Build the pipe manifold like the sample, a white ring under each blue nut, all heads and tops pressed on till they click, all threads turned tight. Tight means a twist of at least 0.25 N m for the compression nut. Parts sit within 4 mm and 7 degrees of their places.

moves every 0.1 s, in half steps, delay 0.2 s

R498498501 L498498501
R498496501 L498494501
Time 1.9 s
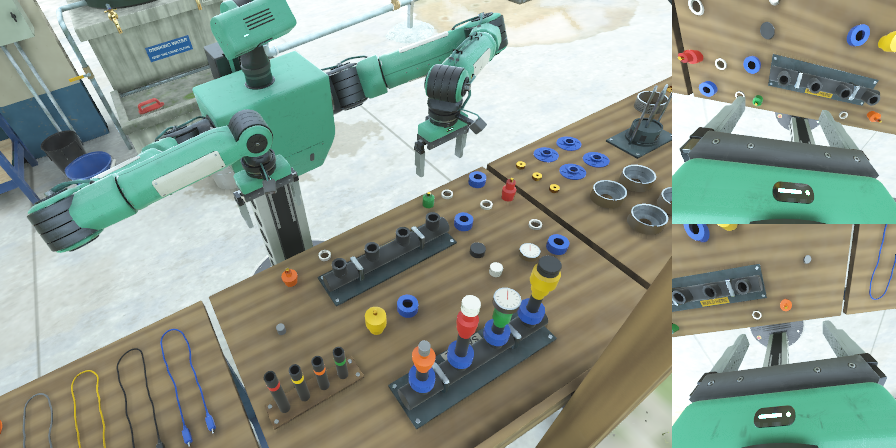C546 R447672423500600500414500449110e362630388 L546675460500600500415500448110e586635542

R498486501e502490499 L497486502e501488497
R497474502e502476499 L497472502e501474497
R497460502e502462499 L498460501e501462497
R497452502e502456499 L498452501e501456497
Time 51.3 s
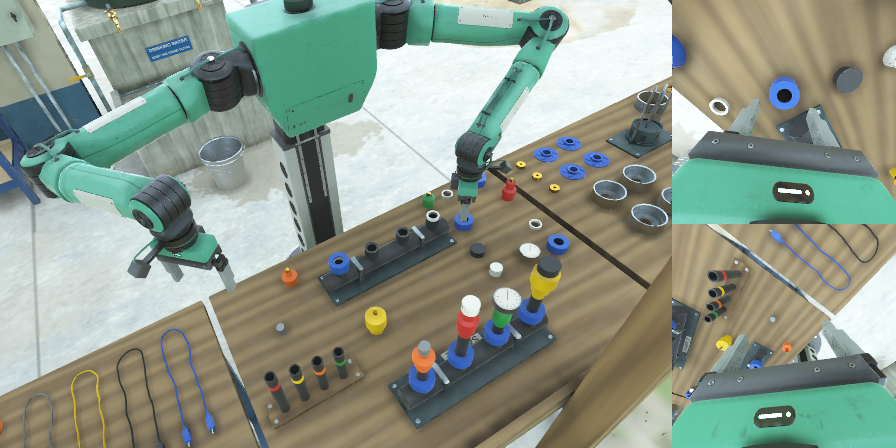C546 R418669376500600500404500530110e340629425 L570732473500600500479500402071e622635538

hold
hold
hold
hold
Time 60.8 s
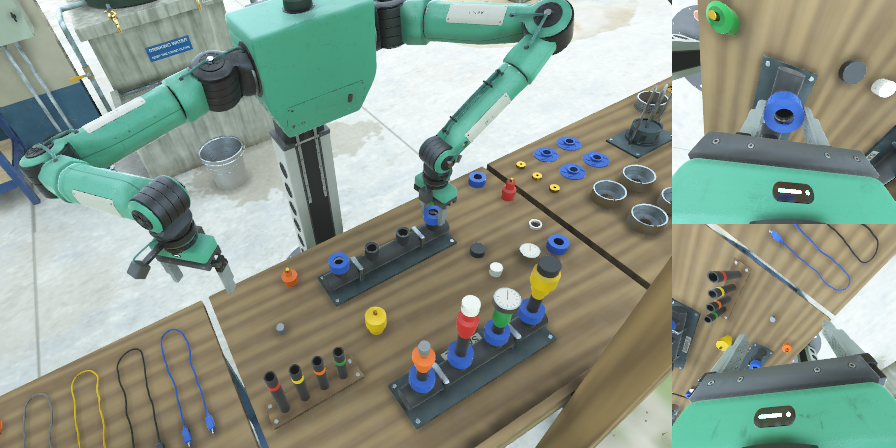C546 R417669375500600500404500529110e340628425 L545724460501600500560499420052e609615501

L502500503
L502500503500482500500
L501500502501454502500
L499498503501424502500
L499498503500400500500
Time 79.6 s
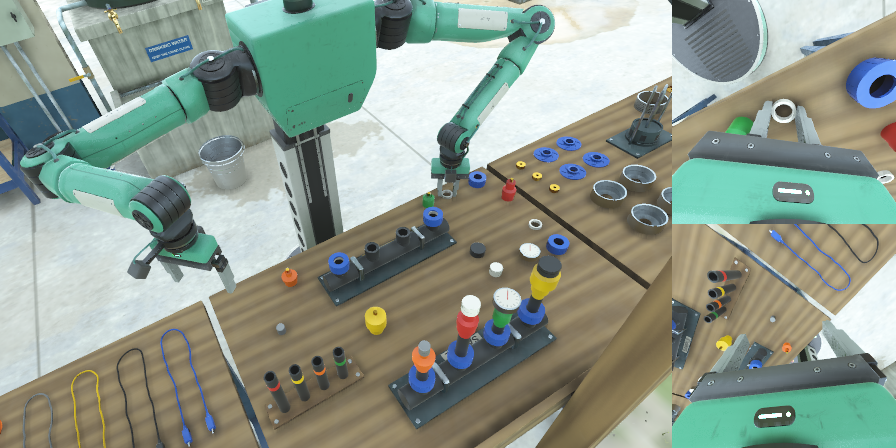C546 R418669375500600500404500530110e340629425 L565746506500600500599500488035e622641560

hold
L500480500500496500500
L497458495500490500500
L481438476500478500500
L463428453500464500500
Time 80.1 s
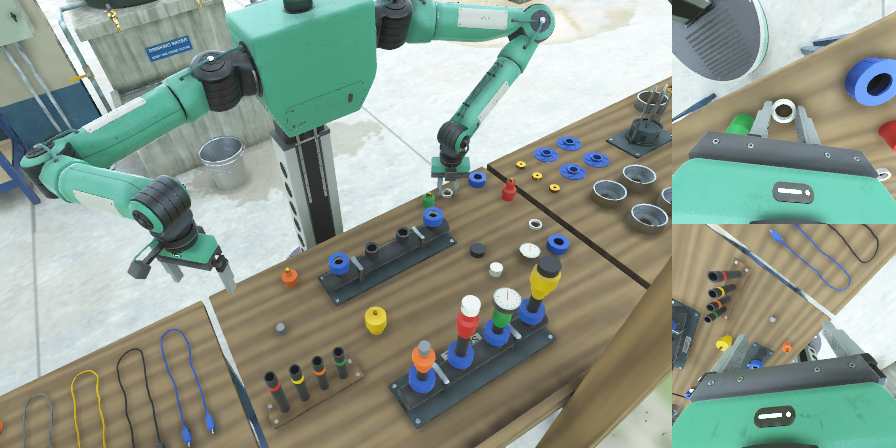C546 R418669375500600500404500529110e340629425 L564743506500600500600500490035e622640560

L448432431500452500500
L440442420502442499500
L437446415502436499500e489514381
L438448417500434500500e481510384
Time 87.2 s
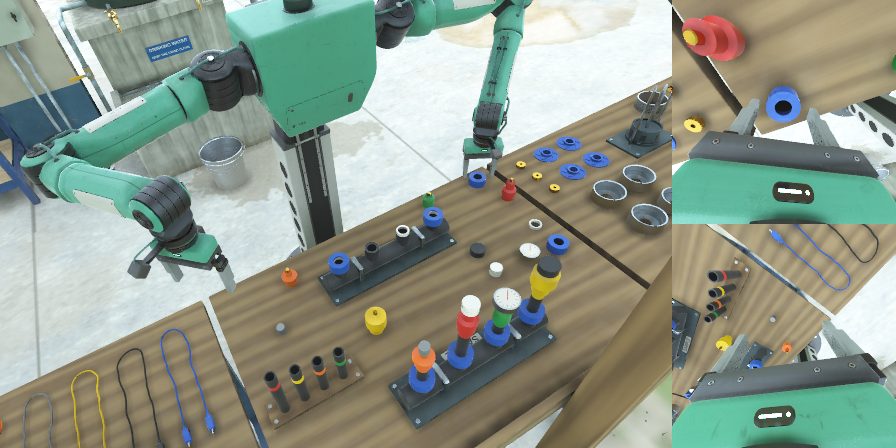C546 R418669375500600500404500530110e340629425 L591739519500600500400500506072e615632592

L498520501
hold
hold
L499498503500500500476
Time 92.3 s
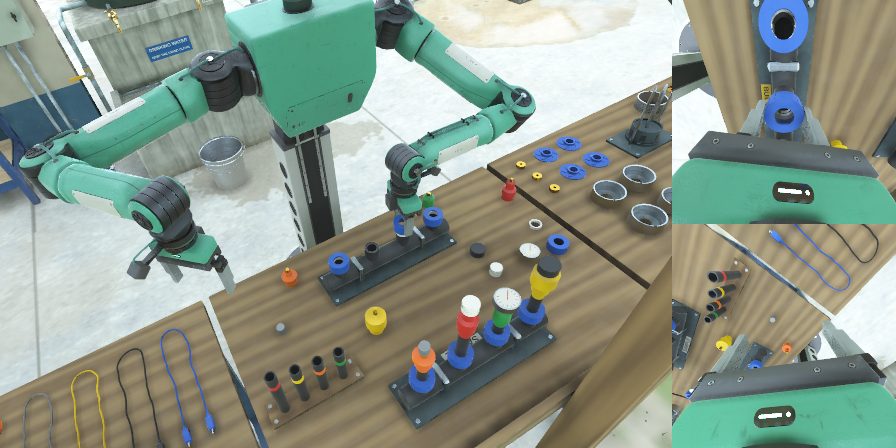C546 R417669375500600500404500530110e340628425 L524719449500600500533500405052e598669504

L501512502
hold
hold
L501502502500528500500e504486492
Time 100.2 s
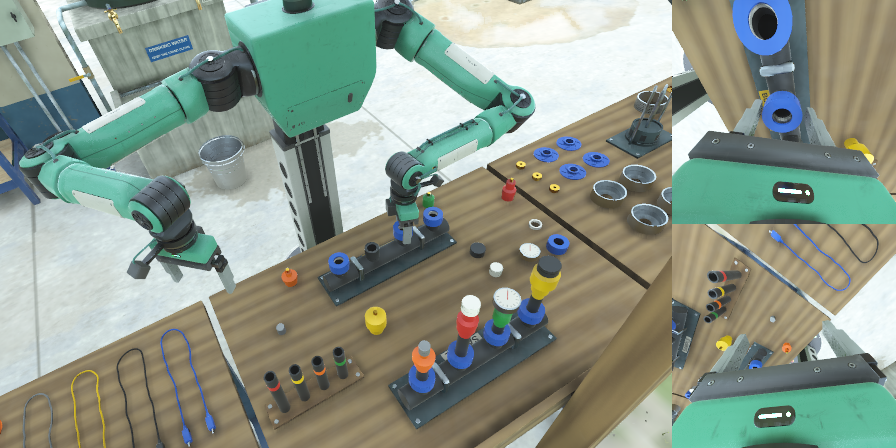C546 R417669375500600500404500530110e340628425 L524724448500600501524501403062e598669504

hold
hold
L502498499497524499495
L502498499497552499500
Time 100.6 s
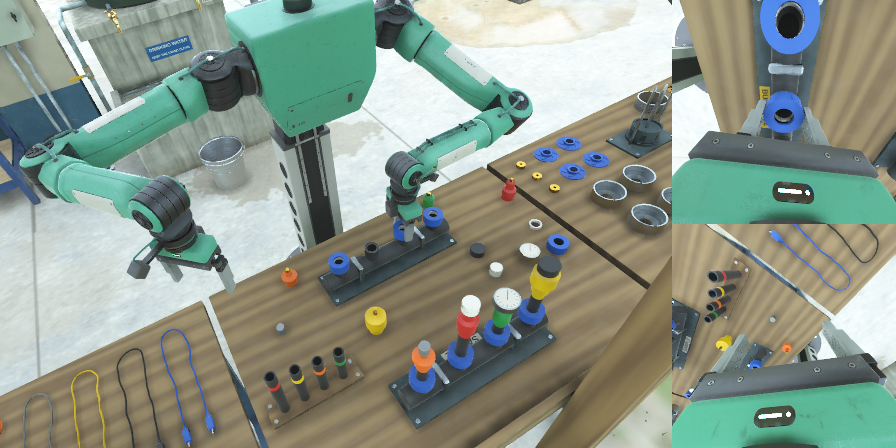C546 R417669375500600500404500529110e340628425 L524724449500600501538501407052e597671505

L502498499497582499500e509468484
L502498499497606499500
L502500499497616499500
L502500499497618499500e509458482
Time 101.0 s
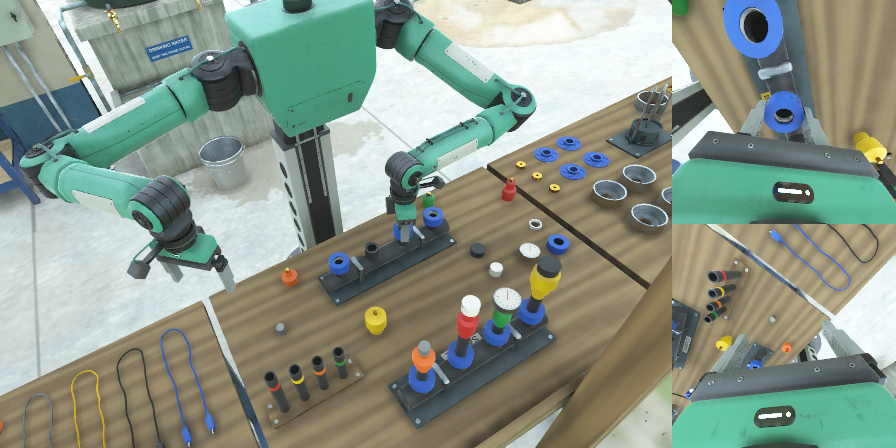C546 R417669375500600500404500529110e340628425 L524724449500600501495501400052e598668503

L502500499497620499500
L502500499498620501500
L502500499497620502500e506462484
L502500499497620502500
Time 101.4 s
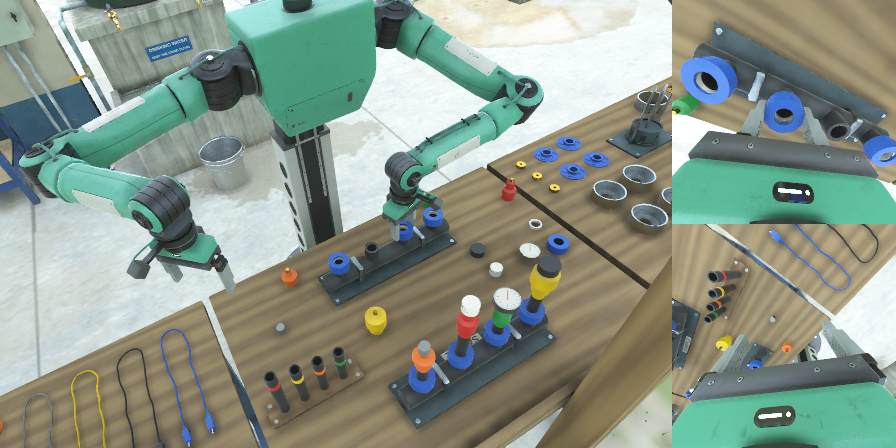C546 R417669375500600500404500529110e340628425 L524724449501600501422501438052e600660500

L502500499497620502500
L502500499497618502500e503464486
L500500500497618502500
L500500500498620504500
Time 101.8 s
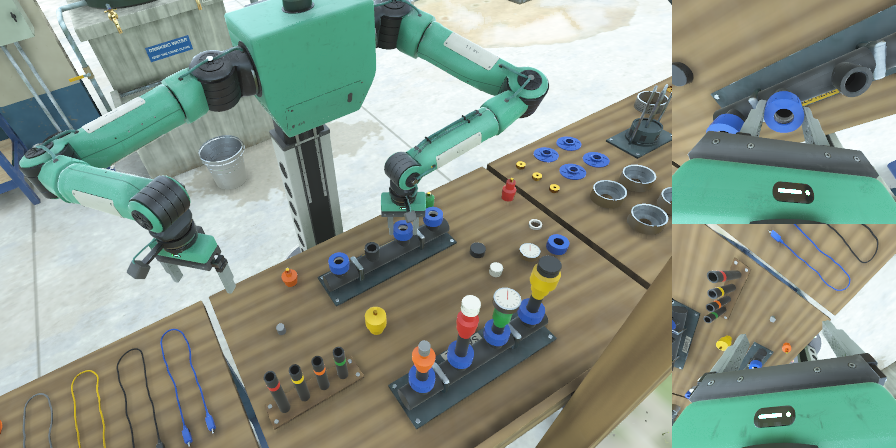C546 R417669375500600500404500530110e340628425 L524724449501600501402501519052e601652496

L500500500499620503500
L501500502499620503500e501464487
L501500502499620503500
L503500501499618503500
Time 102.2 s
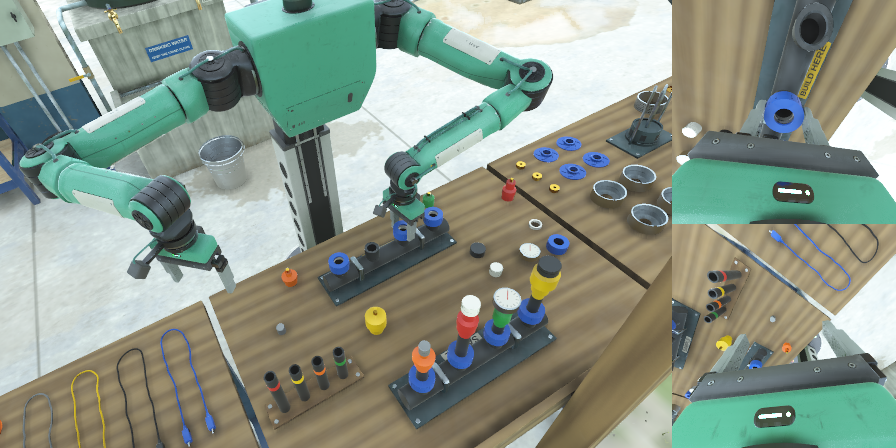C546 R417669375500600500404500529110e340628425 L524724449501600500449500586052e601646493

L503500501498618501500
L503500501498620501500e495466486
L503500501498620501500
L503500501498620501500
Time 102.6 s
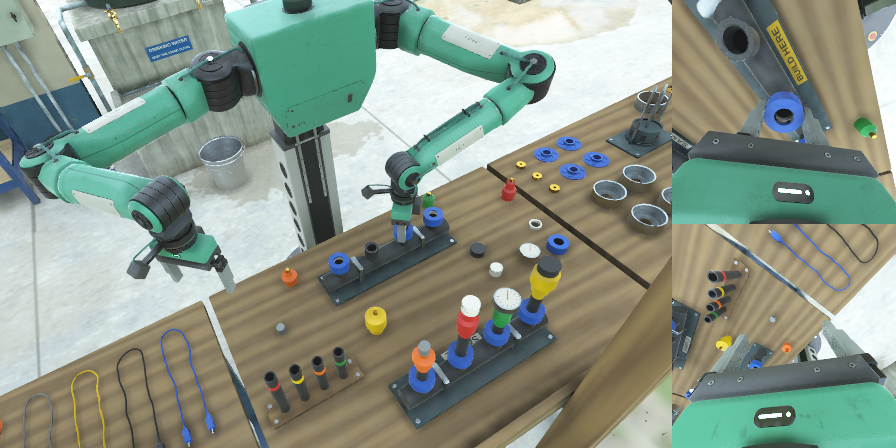C546 R417669375500600500404500530110e340628425 L523724449500600500532500595052e601639491

L503500501498620501500
L503500501498618501500e490470485
L503500501498618501500
L501500502498620501500
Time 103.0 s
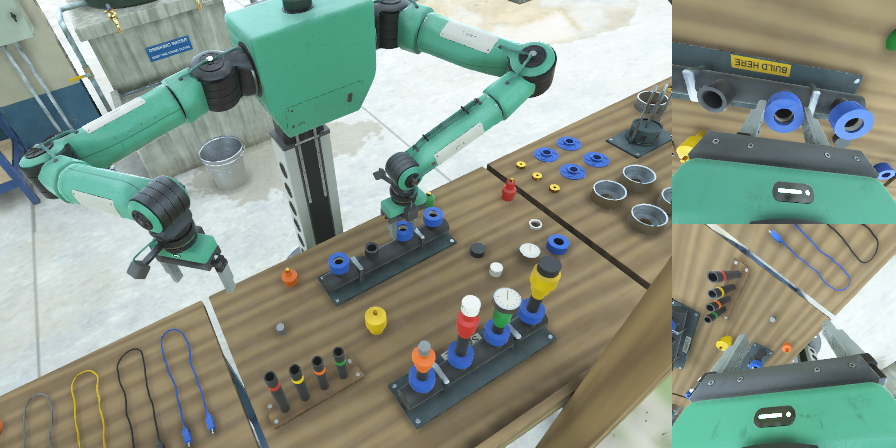C546 R417669375500600500404500530110e340628425 L524724449500600500593500538052e599633488

L501500502498620501500
L501500502498618501500e492470488
L501500502499602503500
L501500502499582503500
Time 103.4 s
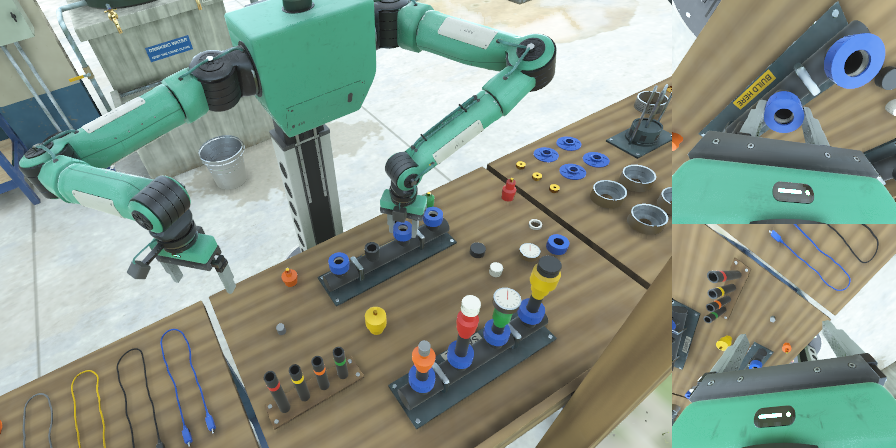C546 R417669375500600500404500529110e340628425 L524724448501600501589499455052e597627485

L501500502499550503500
L501500502499520503500
hold
hold
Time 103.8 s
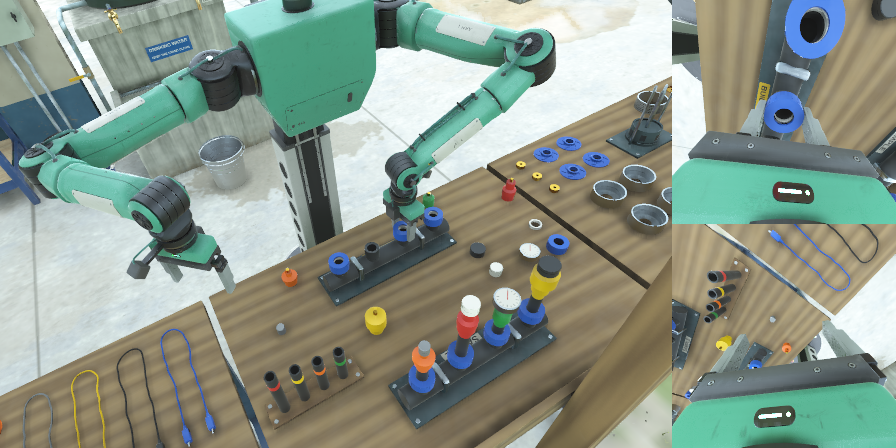C546 R417669375500600500404500530110e340628425 L524724448501600500556500417052e596623483

L501500502499500503511
hold
hold
hold
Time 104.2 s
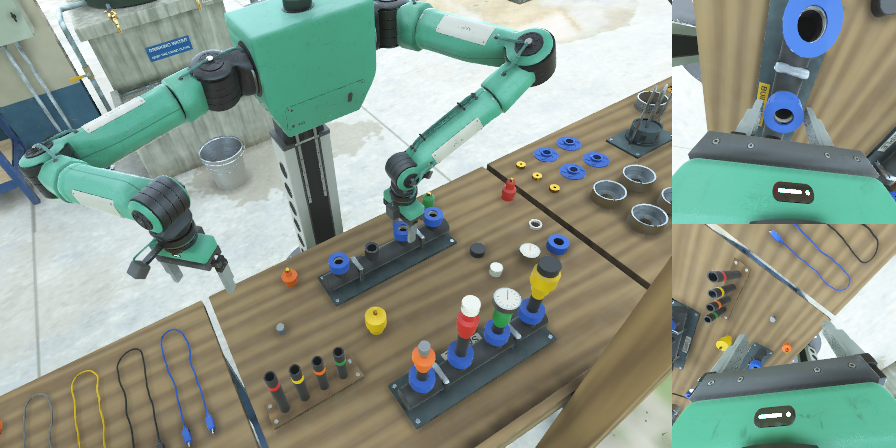C546 R417669375500600500404500529110e340628425 L524724448501600500556500417060e596623483

L501498504500490500500
L501498504500462500500
L499498503500432500500
L501500502500406500500e503518505
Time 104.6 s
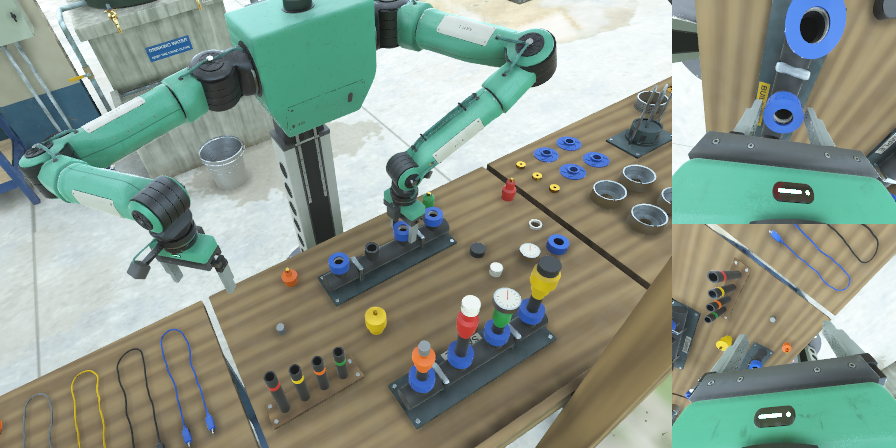C546 R417669375500600500404500530110e340628425 L524724448500600500561500420063e596623484

L501500502500392500500
L501498502500386500500
L499498503501384502500
L501500504503382501500e507526510
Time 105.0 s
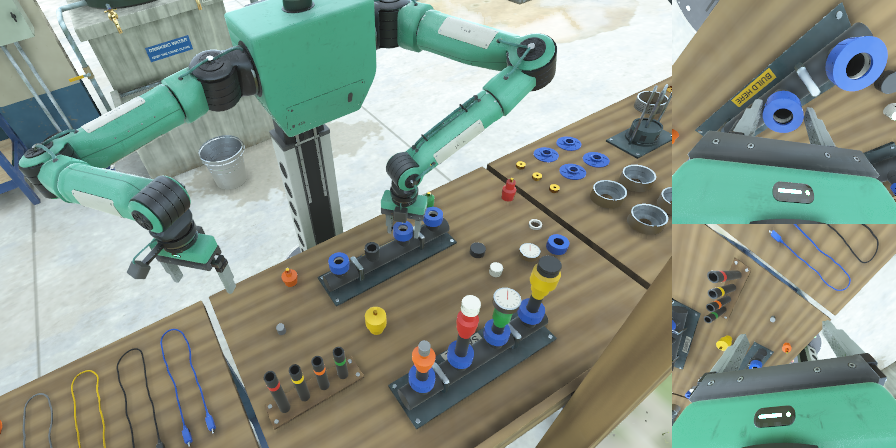C546 R417669375500600500404500530110e340628425 L524724448500600500598500478063e597627485

L501500502502382499500
L501498502500384500500
L499498503500384500500
L501498504502384499500e505528511
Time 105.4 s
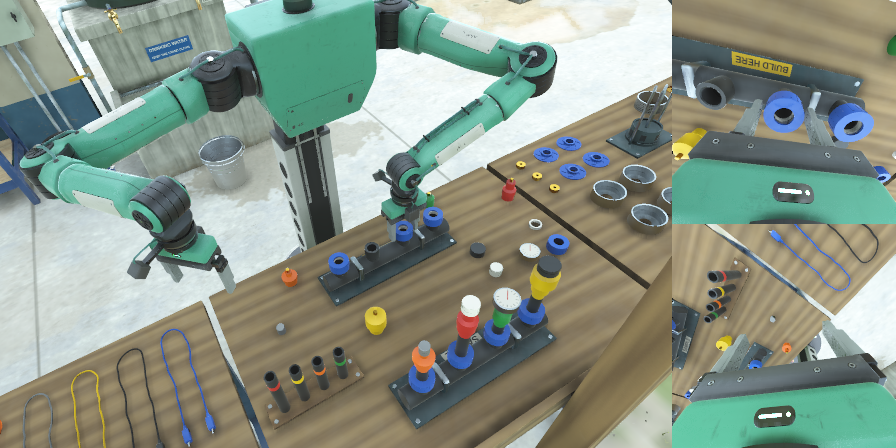C546 R417669375500600500404500530110e340629425 L524724448500600500580500560063e599633488

L501498502502384499500
L501498502500384500500
L499500503500382500500e504528512
L499500503500382500500
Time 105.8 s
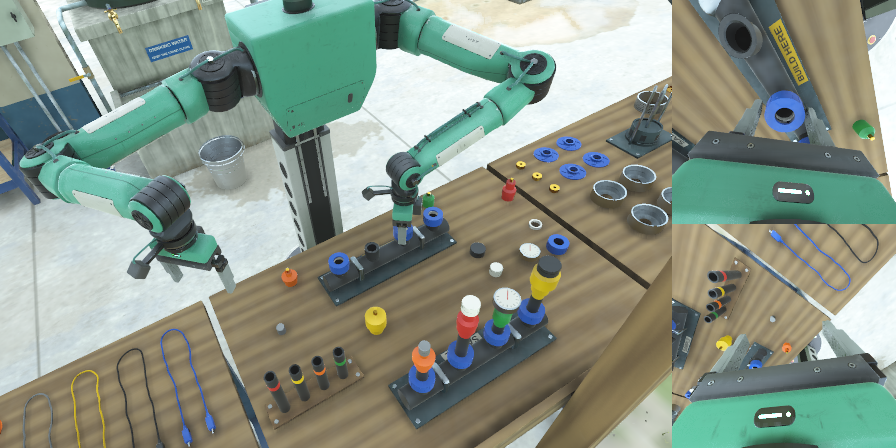C546 R417669375500600500404500529110e340628425 L524724448500600500508500600063e601639491

L499500503500384500500
L501498502500384500500e501530512
L501498502500384500500
L501498502501384502500
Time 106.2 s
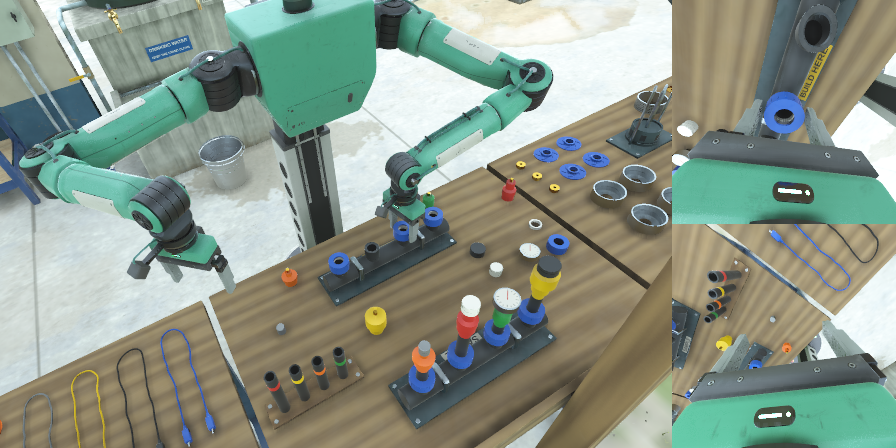C546 R417669375500600500404500529110e340628425 L524724448500600500430500571063e601646494

L499498503501384502500
L501498502500384500500e496532512
L499500503500382500500
L499500503501384502500e495532513
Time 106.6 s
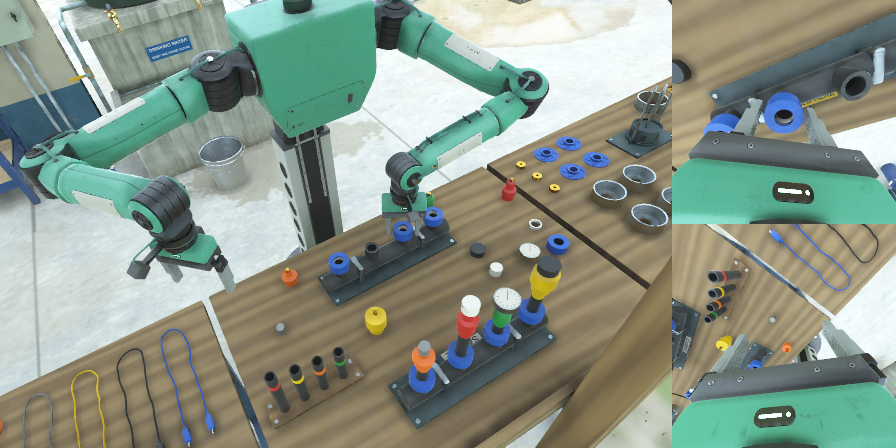C546 R417669375500600500404500530110e340628425 L524724448500600500400500493063e601653497

L499500503501384502500
L501498502500384500500
L502498503500382500500e491536516
L501498502500384500500
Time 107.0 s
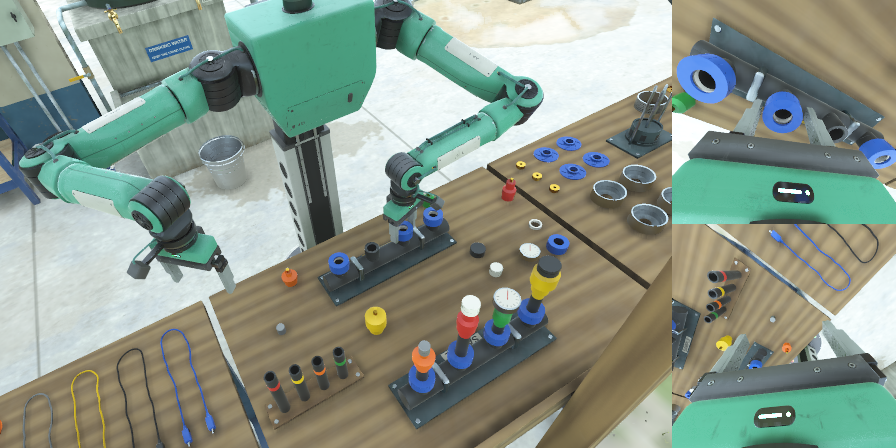C546 R417669375500600500404500529110e340628425 L523724448500600500440500420063e600660500

L499498503501390502500
L499500503500408500500e491530511
L502500503500434500485
L501498502500466500500
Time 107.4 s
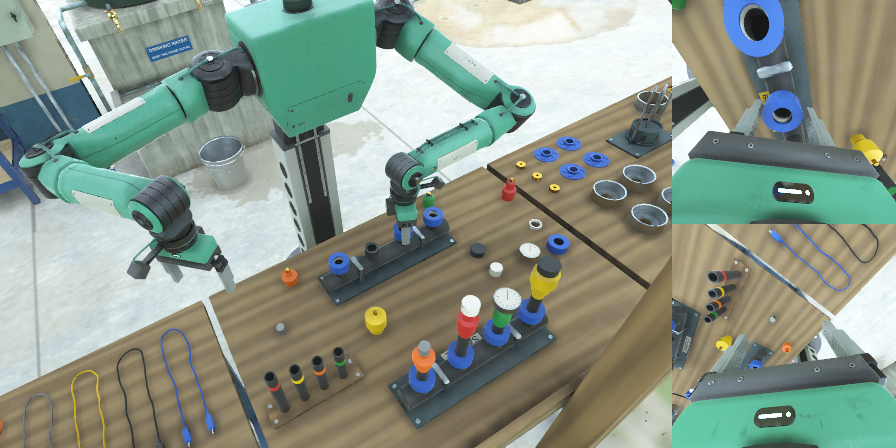C546 R417669375500600500404500529110e340628425 L524724448500600500517500401063e598669504

hold
hold
L502498499500512500495
L502498499499538498500
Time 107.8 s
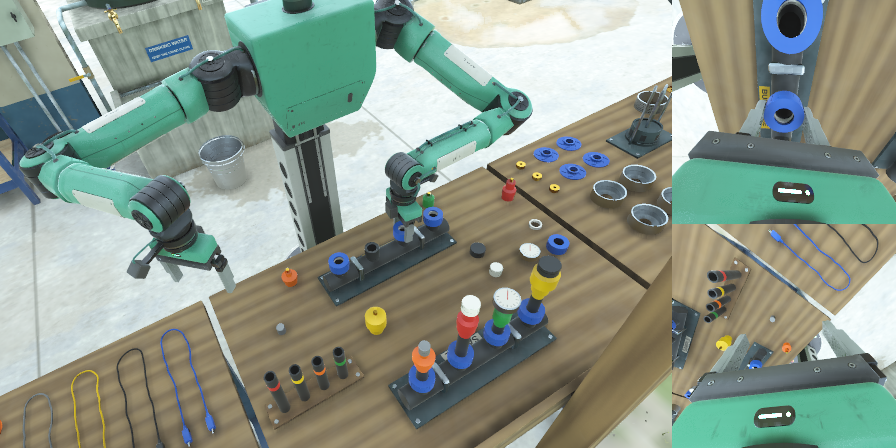C546 R417669375500600500404500529110e340628425 L523724449500600501539501408052e597671505

L502498499497568499500
L502498499498596501500e510464483
L502498499497612499500
L502498499497618499500
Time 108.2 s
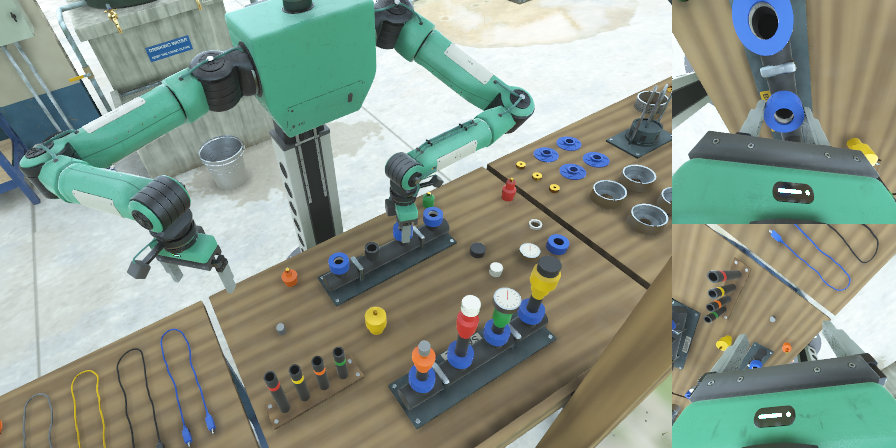C546 R417669375500600500404500529110e340628425 L523724449500600501506501400052e598669504

L502498499497620499500e509458482
L502498499497620499500
L502498499496620501500
L502500499497620502500e506460484
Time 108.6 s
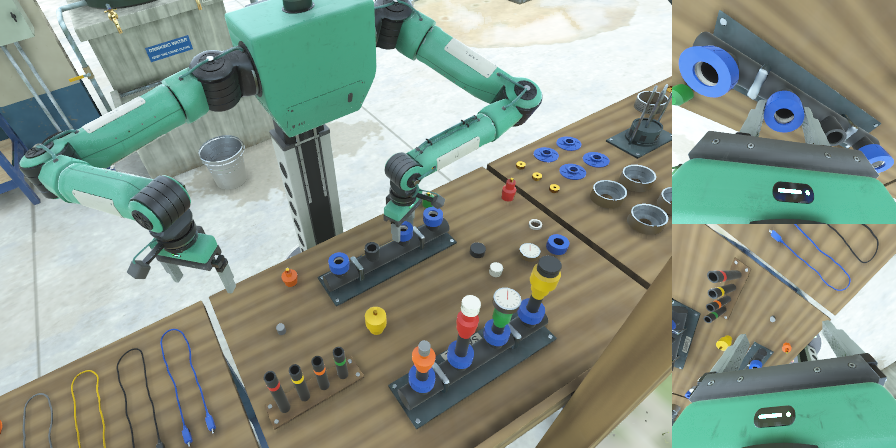C546 R417669375500600500404500529110e340628425 L523725449500600501429501429052e600661500

L502500499497620502500
L502500499497620502500
L502500499497620502500
L500500500498620501500e500462483
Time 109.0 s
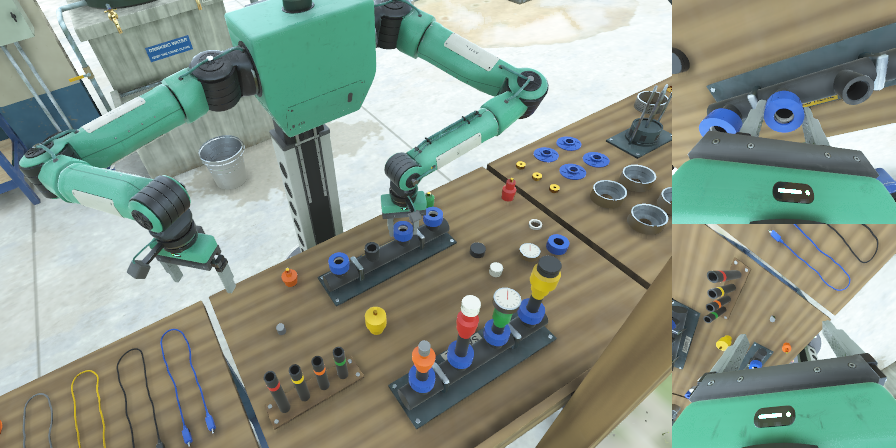C546 R417669375500600500404500530110e340628425 L524725449501600501400501507052e601653497

L500500500498620501500
L500500500498620501500
L500500500498620501500
L500500500498620501500e497466485
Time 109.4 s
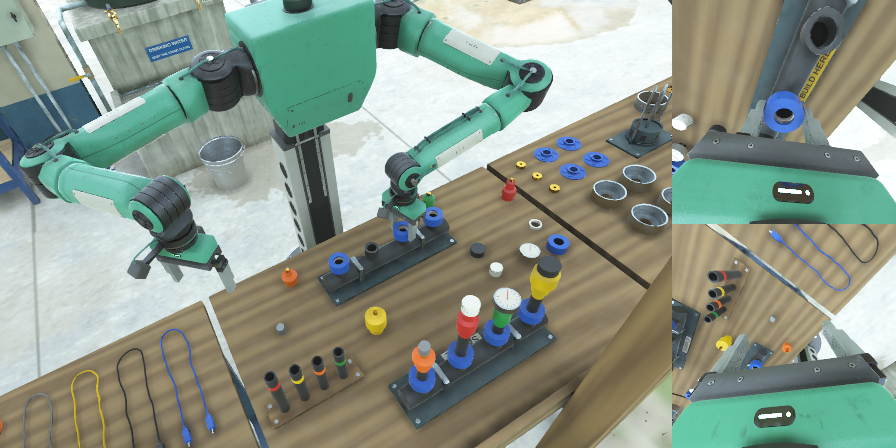C546 R418669375500600500404500529110e340628425 L524725449501600500440500580052e601646493

L500500500498620501500
L501500502498620501500
L501500502498620501500e496468488
L501500502498618501500
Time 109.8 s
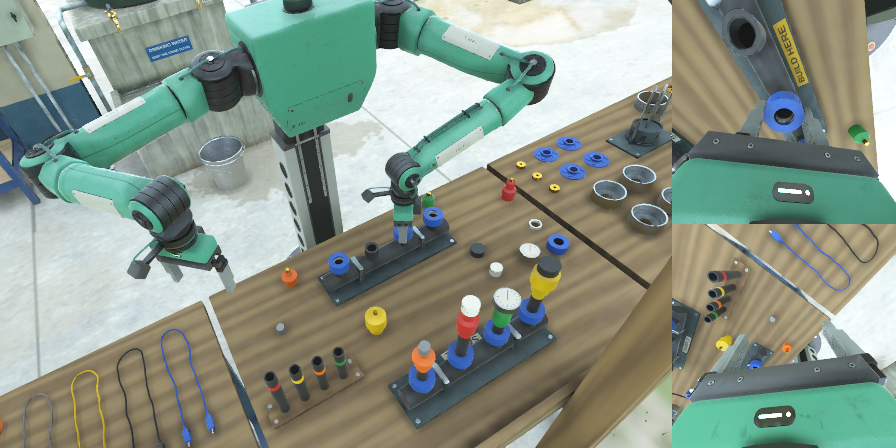C546 R417669375500600500404500529110e340628425 L524725449500600500522500598052e600640491

L501500502498616501500
L501500502498618501500e494470487
L501500502498618501500
L501500502498616501500
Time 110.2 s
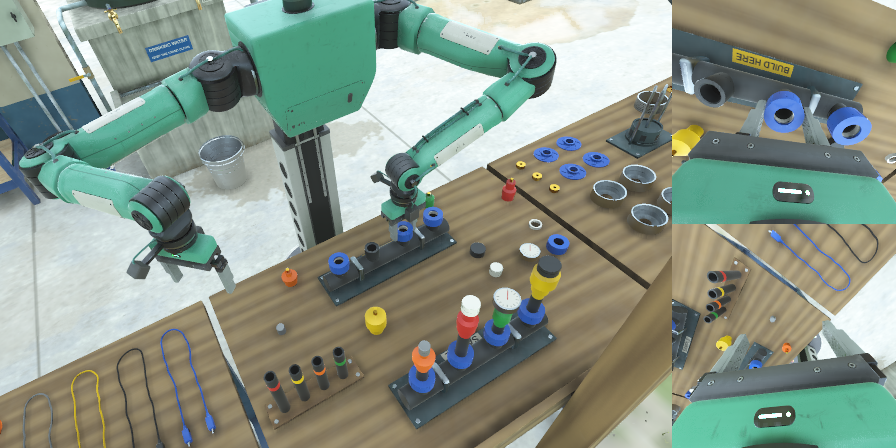C546 R417669375500600500404500530110e340628425 L524725448501600500588499547052e599633488

L501500502499616503500
L501500502499618503500e493474490
L502500503499610503500
L502500503499592503500
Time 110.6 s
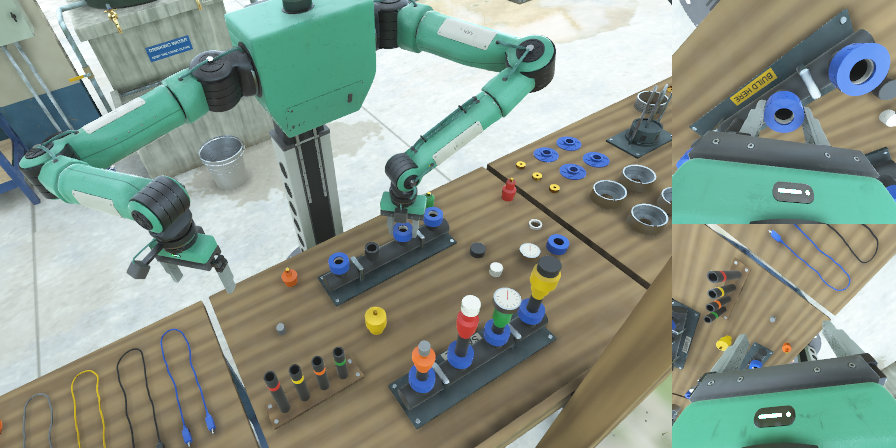C546 R417669375500600500404500530110e340628425 L523725448501600500593499464052e597628485

L502500503499566503500
L502500503499534503500
hold
hold
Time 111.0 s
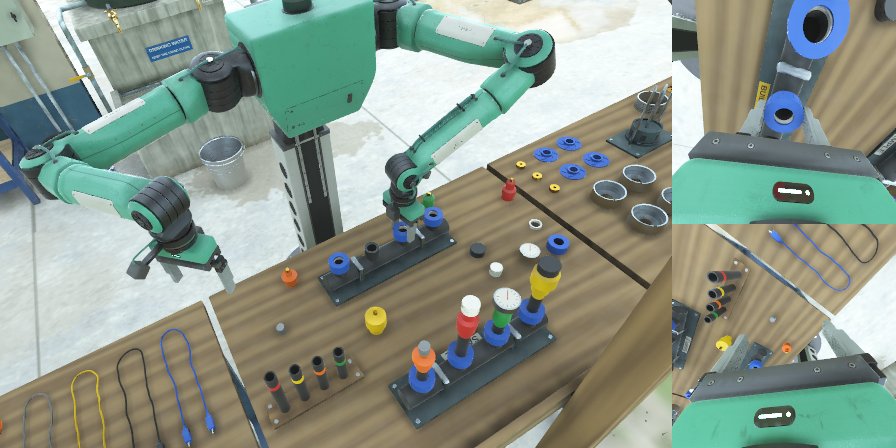C546 R417669375500600500404500530110e340629425 L523725448501600500557500418052e596623483

L502500503501500502515
hold
hold
hold
